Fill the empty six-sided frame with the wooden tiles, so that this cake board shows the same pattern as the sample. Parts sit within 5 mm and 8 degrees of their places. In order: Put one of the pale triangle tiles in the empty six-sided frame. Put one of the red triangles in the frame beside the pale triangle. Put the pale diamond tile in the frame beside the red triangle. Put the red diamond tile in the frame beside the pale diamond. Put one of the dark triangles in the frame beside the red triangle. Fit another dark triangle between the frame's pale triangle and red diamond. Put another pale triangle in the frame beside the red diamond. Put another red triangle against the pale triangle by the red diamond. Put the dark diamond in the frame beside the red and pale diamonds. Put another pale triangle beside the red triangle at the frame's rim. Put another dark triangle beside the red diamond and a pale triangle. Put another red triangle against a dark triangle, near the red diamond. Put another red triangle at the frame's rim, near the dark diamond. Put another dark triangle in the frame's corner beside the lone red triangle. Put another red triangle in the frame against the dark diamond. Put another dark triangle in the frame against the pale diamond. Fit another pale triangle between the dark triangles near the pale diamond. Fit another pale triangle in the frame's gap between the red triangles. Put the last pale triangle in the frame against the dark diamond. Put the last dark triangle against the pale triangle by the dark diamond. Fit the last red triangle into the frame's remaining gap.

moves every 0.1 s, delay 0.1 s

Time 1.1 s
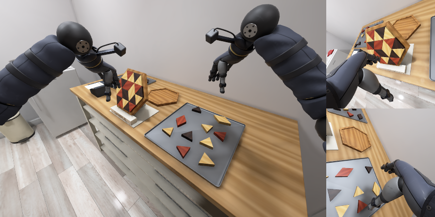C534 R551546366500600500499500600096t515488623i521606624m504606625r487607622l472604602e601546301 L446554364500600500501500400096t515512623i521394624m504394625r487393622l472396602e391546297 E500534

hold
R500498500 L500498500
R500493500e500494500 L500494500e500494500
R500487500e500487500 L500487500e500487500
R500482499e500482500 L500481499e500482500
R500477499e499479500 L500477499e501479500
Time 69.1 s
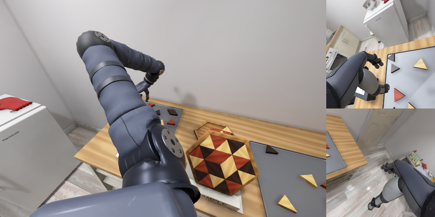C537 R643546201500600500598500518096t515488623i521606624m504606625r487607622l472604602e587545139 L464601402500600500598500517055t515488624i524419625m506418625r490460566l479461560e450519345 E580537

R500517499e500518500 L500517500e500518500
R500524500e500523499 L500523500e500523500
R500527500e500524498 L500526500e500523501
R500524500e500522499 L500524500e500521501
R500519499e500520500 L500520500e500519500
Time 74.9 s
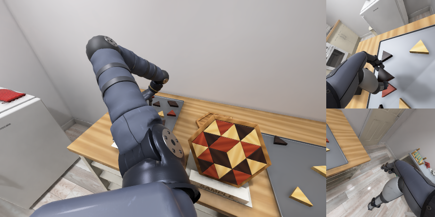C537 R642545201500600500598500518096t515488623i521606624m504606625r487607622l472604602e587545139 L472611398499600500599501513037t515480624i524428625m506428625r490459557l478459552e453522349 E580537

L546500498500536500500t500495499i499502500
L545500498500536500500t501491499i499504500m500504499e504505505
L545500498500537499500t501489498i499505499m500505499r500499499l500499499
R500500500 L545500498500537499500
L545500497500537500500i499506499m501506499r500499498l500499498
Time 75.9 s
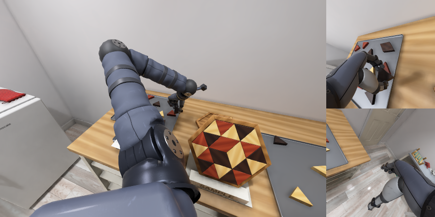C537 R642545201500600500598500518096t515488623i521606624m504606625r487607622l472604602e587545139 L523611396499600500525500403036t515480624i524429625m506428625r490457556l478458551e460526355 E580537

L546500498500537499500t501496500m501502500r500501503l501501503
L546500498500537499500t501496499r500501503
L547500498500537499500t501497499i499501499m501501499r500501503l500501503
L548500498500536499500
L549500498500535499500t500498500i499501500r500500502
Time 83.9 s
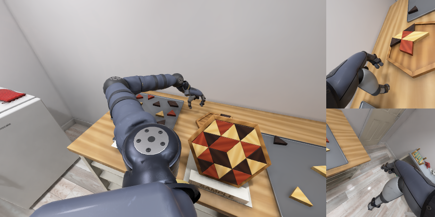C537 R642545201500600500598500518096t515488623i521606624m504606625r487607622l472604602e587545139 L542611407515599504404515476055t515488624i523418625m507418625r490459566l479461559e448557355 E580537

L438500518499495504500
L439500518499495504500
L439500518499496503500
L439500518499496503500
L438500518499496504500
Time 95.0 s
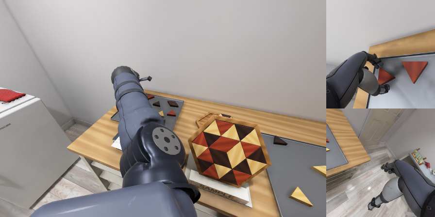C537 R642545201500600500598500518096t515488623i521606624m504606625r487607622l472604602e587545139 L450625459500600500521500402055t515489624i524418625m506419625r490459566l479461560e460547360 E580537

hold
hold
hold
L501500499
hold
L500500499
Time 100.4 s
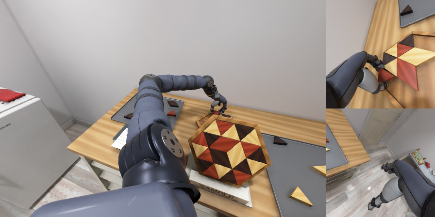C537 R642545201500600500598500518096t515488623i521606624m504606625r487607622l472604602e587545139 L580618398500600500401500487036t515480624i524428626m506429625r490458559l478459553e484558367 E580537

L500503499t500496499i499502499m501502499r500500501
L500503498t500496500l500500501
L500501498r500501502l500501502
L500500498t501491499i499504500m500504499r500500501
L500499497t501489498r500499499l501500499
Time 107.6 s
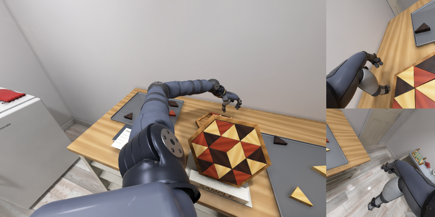C537 R642545201500600500598500518096t515488623i521606624m504606625r487607622l472604602e587545139 L597612400526596504404526487063t515492624i523414625m507414625r490459566l478461560e488563367 E580537

L445494512499498504500
L441498515499497505500
L439499518499497506500
L439500519499497506500
L440500521498497506500
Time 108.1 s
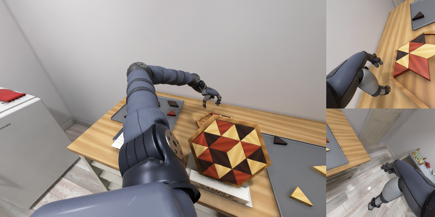C537 R642545201500600500598500518096t515488623i521606624m504606625r487607622l472604602e587545139 L566611409517598504403518482064t515493624i523414626m506414625r490459566l478461560e471542364 E580537

L441500523498497506500
L441499525498497506500
L442500526498497506500e480500492
L443501528498497506500e483507494
L445504529499497506500e488511497
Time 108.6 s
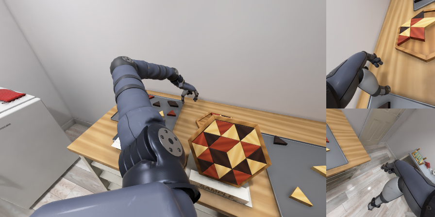C537 R642545201500600500598500518096t515488623i521606624m504606625r487607622l472604602e587545139 L534611422507600502403507476064t515493624i523414626m506414625r490459566l478461560e460540359 E580537

L451511527499497505500e494516501
L460518523499498504500e500517503
L475524516499499503500e504517503
L487527509500499503500e505517504
L496522503
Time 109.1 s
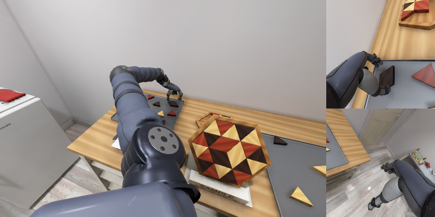C537 R642545201500600500598500518096t515488623i521606624m504606625r487607622l472604602e587545139 L516621432501600500404501472064t515493624i523414626m506414625r490459566l478461560e460549360 E580537

L499514500
L500506499
L500502500
L500500500
hold
Lt500495500i500503500m500504500
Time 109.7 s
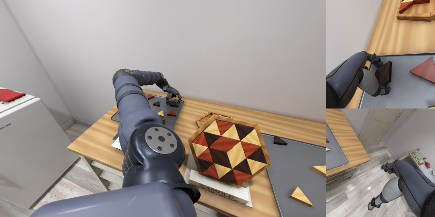C537 R642545201500600500598500518096t515488623i521606624m504606625r487607622l472604602e587545139 L515625432500600500404500472064t515493624i523414626m506414625r490459566l478461560e461550361 E580537

L500500500500499500500t500494500i500509500m500505500
L500501500500498500500t500494500i500504500m500505500
Lt500495500i500505500m500505500
Lt500499500i500501500m500501500
Lt500495500i500504500m500502500r500500499l500500499
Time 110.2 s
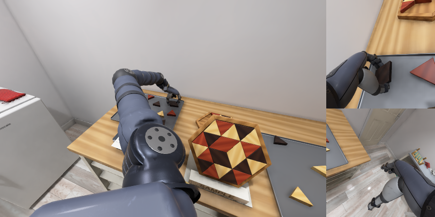C537 R642545201500600500598500518096t515488623i521606624m504606625r487607622l472604602e587545139 L515625432500600500405500470051t516486624i523420626m506420625r490459566l478461560e461550361 E580537

Lt500491499i500506499m500504499r500500497l501500497
Lt500488499i500507499m500506499
L500498500r500500497e498502499
L500492500t501488499i499507499m500506499r499500497l501500497e496503499
L501483498e492499496
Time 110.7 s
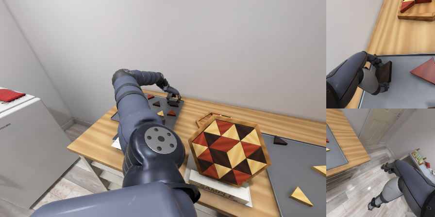C537 R642545201500600500598500518096t515488623i521606624m504606625r487607622l472604602e587545139 L515624432500600500404500470047t515484624i524422625m507422625r490459562l479461556e460551360 E580537

L505473492500501499500r500500497e489491494
L512468484500501498500t501489498m500504499r500499497l500500498e486487492
L524474472500502497500t501491499i500506500l500500498
L533484462501503497500i500505500r500499497
L538493456501504496500t501492499l500499499
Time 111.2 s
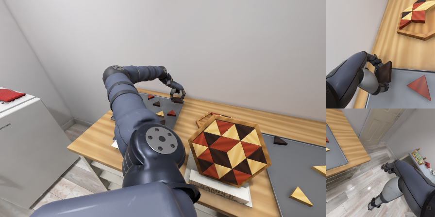C537 R642545201500600500598500518096t515488623i521606624m504606625r487607622l472604602e587545139 L525611421503600501404504473047t515484624i524422626m507422625r490459558l479461553e453545356 E580537

L539498455501504496500m499503499r500499498l500499499
L539500455500503495500t501493499
L539500455500504495500m500503500l500499500
L538500455501504495500t501492499
L538500455501504496500t501490499l500499500
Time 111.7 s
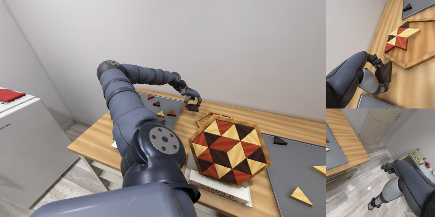C537 R642545201500600500598500518096t515488623i521606624m504606625r487607622l472604602e587545139 L546611397511599503403512480048t515485624i524422626m506422625r490458556l478459552e452540355 E580537

L538500455500504496500m500504499l500499499
L538500456500503496500r499499499
L534501461500503496500t501492499m499503499e522487507
L529503466500502497500e523489507
L523506473500501498500r500500501
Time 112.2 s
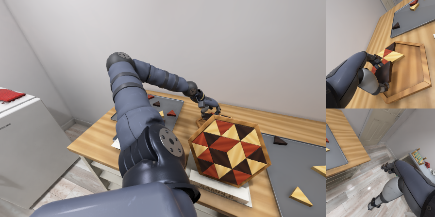C537 R642545201500600500598500518096t515488623i521606624m504606625r487607622l472604602e587545139 L565612376517598503403518486048t516485624i524422626m506422625r489457556l478458551e463534359 E580537

L518507478500501498500l501500501
L512508486500501498500t501491499
L506508493
L502506498r500500499l500500499
hold
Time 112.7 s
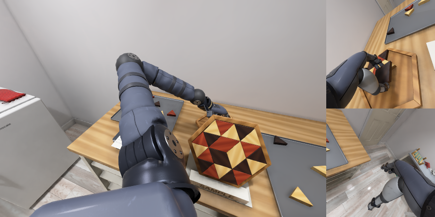C537 R642545201500600500598500518096t515488623i521606624m504606625r487607622l472604602e587545139 L571615369520598503403520487048t516485624i524422626m506422625r490457557l478458552e467537361 E580537

hold
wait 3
L499500501
hold
hold
hold
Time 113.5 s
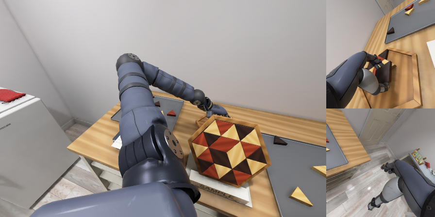C537 R642545201500600500598500518096t515488623i521606624m504606625r487607622l472604602e587545139 L571616369520598503403520487048t516485624i524422626m506422625r490457556l478458551e467537361 E580537

L499500500500501500500
L498501500
L499506499
L500512499
L500513500
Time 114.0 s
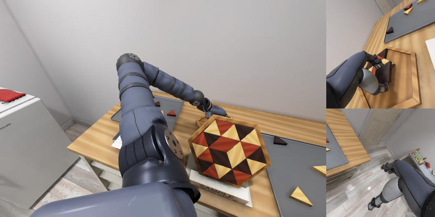C537 R642545201500600500598500518096t515488623i521606624m504606625r487607622l472604602e587545139 L570618369520598502403520488048t516485624i524422626m506422625r490457556l478458551e468538362 E580537

L500510500
L500506500
L500503500t500491499i499505499m501503500
L501502501
L503501501
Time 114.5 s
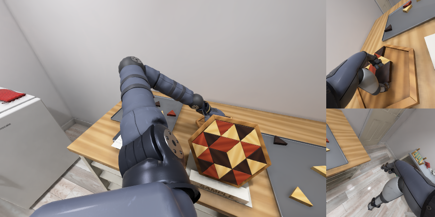C537 R642545201500600500598500518096t515488623i521606624m504606625r487607622l472604602e587545139 L571622369520598502403520488048t515485624i523422625m507422625r490457556l478458551e469540362 E580537

L503500501
L502500501
hold
L501500500
hold
hold
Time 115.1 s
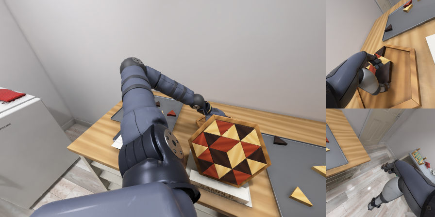C537 R642545201500600500598500518096t515488623i521606624m504606625r487607622l472604602e587545139 L572622370520598502403520488047t515485624i523422625m507422625r490457556l478458551e469541363 E580537

Lt500494500i500504500m500502500
L501500500t500498500i500501500m500501500
Lt500501500i500499500m500499500
L501498500t500502500i500497500m500497500
L500491500t500503500i500496500m500496500
L497483501500498501500t500504500i500495500m500495500
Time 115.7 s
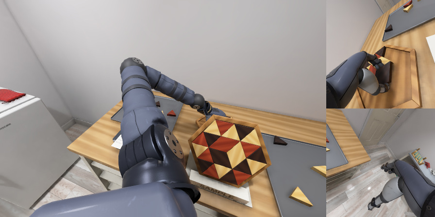C537 R642545201500600500598500518096t515488623i521606624m504606625r487607622l472604602e587545139 L572621370520598502403520488051t515487624i524421625m507421625r490457556l478458551e469540362 E580537

L485477506500494501500t500506500i500494500m500493500r500500503l501501504
L470476513500489502500t500504500r500501504l500501503
L456483519499485503500r500502507l501502506
L448491522499482503500l500501503
L445497524498479503500m499500500r500500503l500500503
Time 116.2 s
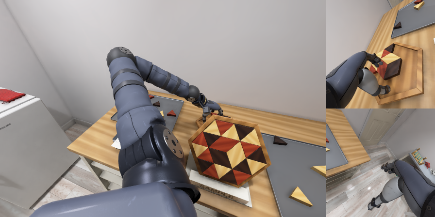C537 R642545201500600500598500518096t515488623i521606624m504606625r487607622l472604602e587545139 L557611376516599505406516470064t515492624i524414626m507413625r490459561l478460555e457527354 E580537

L444500525498477504500r500500502l500500502
L444501525498476505500r500500502
L444500525498476504500r500501503
L444500525497476504500r500500502l501500501
L444500526497476504500r500501501
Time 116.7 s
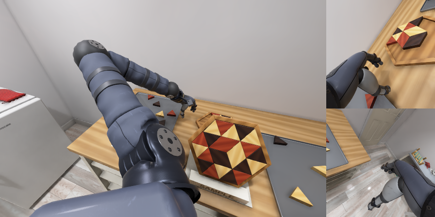C537 R642545201500600500598500518096t515488623i521606624m504606625r487607622l472604602e587545139 L527611390507600506427509433064t515493624i524414625m506413625r490460565l478460558e442523341 E580537

L444502526497478503500e488492483
L446504525497480503500l500501501e491494487
L452511521497482502500
L461519517497485502500
L476525512498490501500
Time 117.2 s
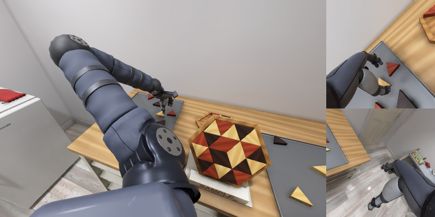C537 R642545201500600500598500518096t515488623i521606624m504606625r487607622l472604602e587545139 L499614402501600501457502410064t515493624i524414625m506413625r490460566l479461560e437522336 E580537

L488526506499494501500
L496520502500497501500
L499513500
L500506500
hold
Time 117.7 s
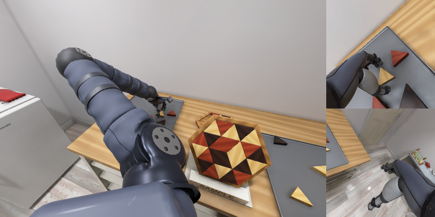C537 R642545201500600500598500518096t515488623i521606624m504606625r487607622l472604602e587545139 L494625404500600500464500407064t515493624i524414625m506413625r490460566l478461560e436529339 E580537

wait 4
L500499499
hold
hold
L500500500
hold
Lt500492500i500508500m500508500
L500501500t500488500i500512500m500512500
L500501501t500488500i500512500m500512500
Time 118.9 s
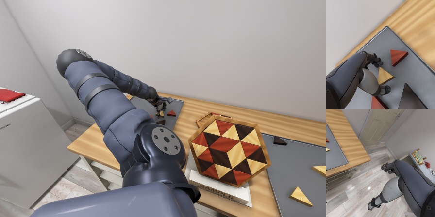C537 R642545201500600500598500518096t515488623i521606624m504606625r487607622l472604602e587545139 L494625404500600500464500407057t515489625i524418626m506417626r490460566l478461560e436529339 E580537

Lt500499500i500501500m500501500
Lt500495499i500503499m500503499r500499499l500499499
Lt500500499i500502500r500499500l501500500
Lt500495499i500505499m500505499r500500499l501500499
Lt500492499i499506499m500505499r500500497l501500497
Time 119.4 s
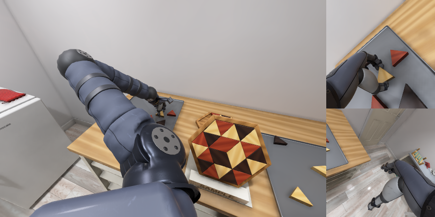C537 R642545201500600500598500518096t515488623i521606624m504606625r487607622l472604602e587545139 L494625404500600500464500407041t515481624i524426625m506426625r490460566l479461559e436529339 E580537

Lt501490499
Lt501490499i499505500m500505500r500500497
Lt501490498m500505499r500500497l501500498
Li500506499m500506499l501499498
L501496500t500489499i499507499r500500497l500500498
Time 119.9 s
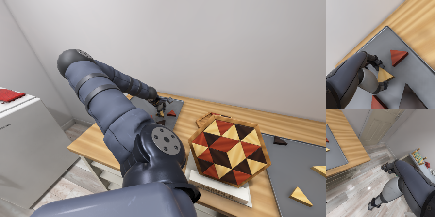C537 R642545201500600500598500518096t515488623i521606624m504606625r487607622l472604602e587545139 L494625404500600500464500407037t515479624i524428625m506428625r490460562l479461556e436529339 E580537

L501487500m501506499r500500497l500500498
L506477499
L517468498t501492498i499505499m501504499r500499498l500499498
L533470496t501494499i499504499m500503499
L550481495t501496499i499503499m500502499
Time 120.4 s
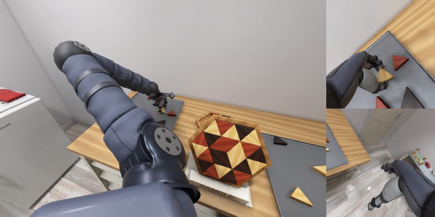C537 R642545201500600500598500518096t515488623i521606624m504606625r487607622l472604602e587545139 L499614404500600500464500407036t515479624i524429625m506428625r490460558l479460552e439522338 E580537

L560492495500501500500t500497500i499502500r499499501l500499501
L563498495t500498500m501501500r499499502l500500502
L563500494500501500500r500500503l500500503e529524532
L563500494e531528531
L562499494t500498500r500500502l501501502
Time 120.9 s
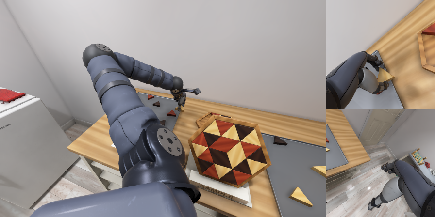C537 R642545201500600500598500518096t515488623i521606624m504606625r487607622l472604602e587545139 L531611401500600500463500407037t515481625i524429626m506428625r490459560l478459554e454532354 E580537

L562500494500501500500r500500502l501501502
L559501495i499501500r500500502
L553503495t500498500
L544506495r500500501l500500501
L535509496r500500501l500500501
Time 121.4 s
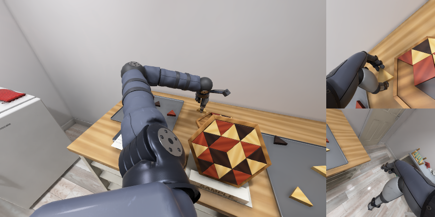C537 R642545201500600500598500518096t515488623i521606624m504606625r487607622l472604602e587545139 L562612398499600499462499407038t515481625i524429626m506428625r490459563l479460557e475550365 E580537

L524511498t500499499
L513511499r500500501l500500501
L504508500
L501504499t500498500i500502499
Lt501493499i500503499r500500499l500500499
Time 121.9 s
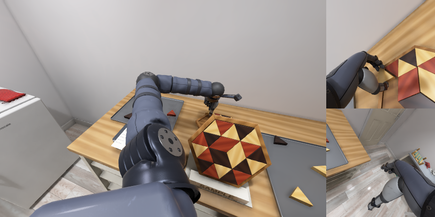C537 R642545201500600500598500518096t515488623i521606624m504606625r487607622l472604602e587545139 L571616397499600500462500407038t515482624i524429626m506428625r490459564l479461558e481556367 E580537

Lt501491499i499504499m500502499r500500497l500500498
Lt501490498m500503499
L500502501t501491499r500500497l501499498
L500507501t500493499i499505499m500504499r500500497l501499498
L500509501l501499498
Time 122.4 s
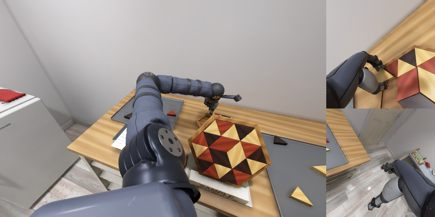C537 R642545201500600500598500518096t515488623i521606624m504606625r487607622l472604602e587545139 L571617398500600500462500407036t515480624i524429626m506428625r490459561l479460556e482556367 E580537

L500507501t500494499i499504499r500499498l500500498
L500503500t500495499m501503499l500499498
L501501498
L502500498
L502499498t500491499i499504499
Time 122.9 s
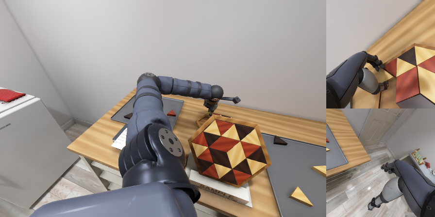C537 R642545201500600500598500518096t515488623i521606624m504606625r487607622l472604602e587545139 L571620397500600500462500407037t515481624i524429625m506429625r490458558l479459553e482557367 E580537

L501500498503500498500t501489498i499505499m500504499r499499499l500500499
L499502497509500496500r499499498
L497504496513500495500
L498504496514500494500t501491499l500500499
L499503497511500495500
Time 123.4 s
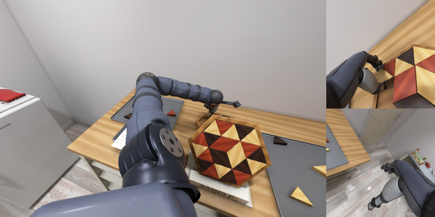C537 R642545201500600500598500518096t515488623i521606624m504606625r487607622l472604602e587545139 L571621397505599514462515409036t515480624i524429625m506429625r490457557l478459552e481555367 E580537

Lt500492499r500499499
L500500499
Lt500493499i499504499m500503499
Lt500494499r500501501l501500501
Lt500497500i500502500m500501500
L500500501t501500500i500500501m501500500r500500499l499500500
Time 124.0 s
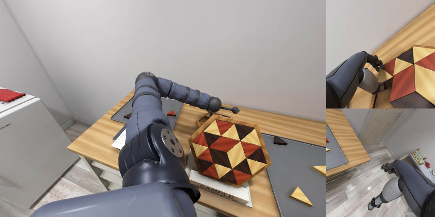C537 R642545201500600500598500518096t515488623i521606624m504606625r487607622l472604602e587545139 L571621396509597521463522410037t515480624i524429625m505429625r490458557l478459552e480555367 E580537

Lt500501500i500498500m500498500r500499499l500500499
L500499500t500502500i500497500m500497500
L500495500t500504500i500496500m500496500
L499487501t500508500i500491500m500491500r500501502l500500501
L493480506t500506500r500503504l500501503
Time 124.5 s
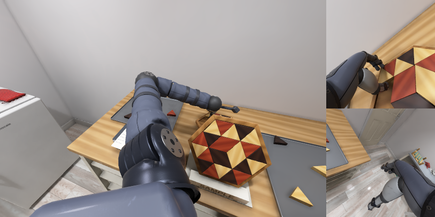C537 R642545201500600500598500518096t515488623i521606624m504606625r487607622l472604602e587545139 L571619397509597521463522410047t515485624i524424626m506423625r490457556l478459551e480555366 E580537

L484476516499500500500i499495500r500502506l501503504
L472479526498500501500m501499500r500501503l501502505
L461487533497499501500r500500502l501501503
L454495536496499502500r500500502e470474488
L451498536496500502500l500500502
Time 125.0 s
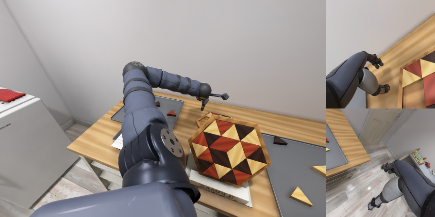C537 R642545201500600500598500518096t515488623i521606624m504606625r487607622l472604602e587545139 L558611408507598517463519409055t515489624i524419626m507418625r490459562l479461556e471545364 E580537

L450499533496500501500t500499500r500500502
L448499530496499501500r500500502
L447499527496499502500r500500502l501500502
L445499524496500502500r500500502
L444500521496500502500
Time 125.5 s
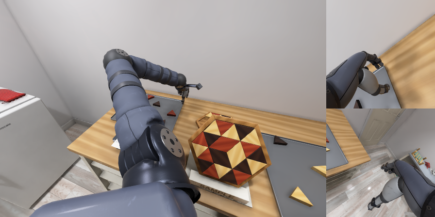C537 R642545201500600500598500518096t515488623i521606624m504606625r487607622l472604602e587545139 L527611426504600509463510407055t515488624i523419626m507419625r490459565l479461559e457530355 E580537

L443499518496499502500
L442501514496499502500e483494488
L442503511497500501500
L447509508497500501500
L455516505497500501500
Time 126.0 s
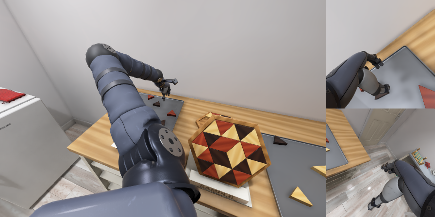C537 R642545201500600500598500518096t515488623i521606624m504606625r487607622l472604602e587545139 L496612433501600503464503407055t515488624i523419626m507419625r490459566l479461559e448529349 E580537

L469522503498500501500
L483526501499500501500
L493523500499500501500
L498516500
L500509500
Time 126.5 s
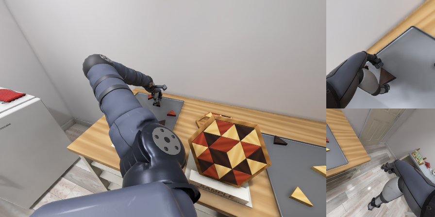C537 R642545201500600500598500518096t515488623i521606624m504606625r487607622l472604602e587545139 L487624433501600500464500407055t515488624i523419626m507419625r490459566l479461559e446535350 E580537

hold
hold
hold
L500500500t500496500i500504500m500504500
Lt500495500i500505500m500505500
L500501500t500495500m500505500
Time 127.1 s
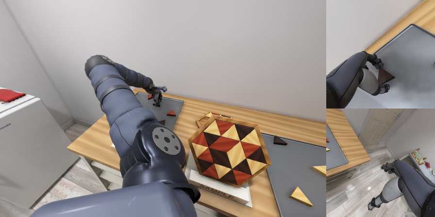C537 R642545201500600500598500518096t515488623i521606624m504606625r487607622l472604602e587545139 L487625433500600500464500407051t515487624i523420626m507420625r490459566l479461559e446535350 E580537

Lt500496500i500506500m500505500
Lt500496500m500505500
Lt500496500
Lt500499500m500501500
L500498500t500495499i500503499m500501499r500500499l500500499
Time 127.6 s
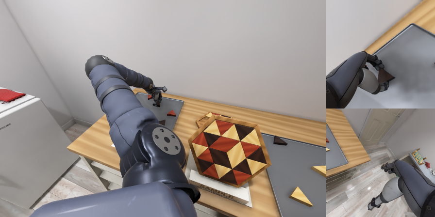C537 R642545201500600500598500518096t515488623i521606624m504606625r487607622l472604602e587545139 L487625433500600500464500407041t515482625i524426626m507427625r490459566l479461559e446536350 E580537

L500491500500501500500t501491499i500506499m500503499r500500497l500500498
L502481499500502500500t501489498m500505499l501500497
L511471494500506500500i499505499r500500497
L523468487500510500500t500489498i499507499m500507499r500500497l501499497
L537475478500514500500
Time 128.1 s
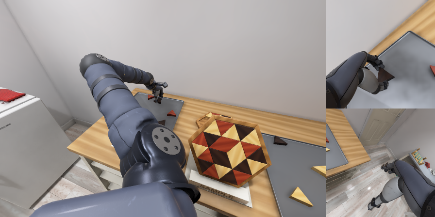C537 R642545201500600500598500518096t515488623i521606624m504606625r487607622l472604602e587545139 L490616432500600500458500409037t515479624i524428625m506427625r490459562l479461557e444534348 E580537

L549486472500517500500r500500497l500500498
L555495469500520500500t501491499i499505499m500505499r500500497l500500498
L556499469499522500500t501494499i499504499m500503499l500500498
L555500469500523500500t501495499i499503499r500499498
L556500468500523499500t501496499m500502499r500499500l500499500
